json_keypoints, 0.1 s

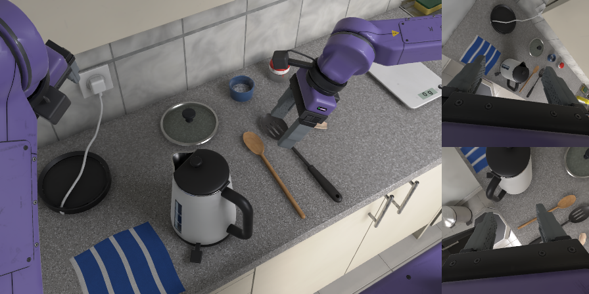R 471 -27 321, 18 40 -90, 91 -42 0, 66. L 489 358 565, 52 -13 -85, 41 -83 37, 94. Camera 31 367 992, 53 -31 -79, -50 -87 0
{"right": {"points": [449.3, -75.6, 429.0, 432.0, -9.4, 321.4, 510.3, -45.4, 321.2]}, "left": {"points": [426.8, 373.4, 666.3, 512.2, 310.9, 586.1, 465.7, 405.8, 543.5]}}

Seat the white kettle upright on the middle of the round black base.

{"right": {"points": [449.4, -76.3, 429.4, 432.1, -10.1, 321.8, 510.5, -46.1, 321.6]}, "left": {"points": [430.7, 369.6, 661.6, 516.0, 310.2, 578.9, 468.3, 406.0, 539.5]}}
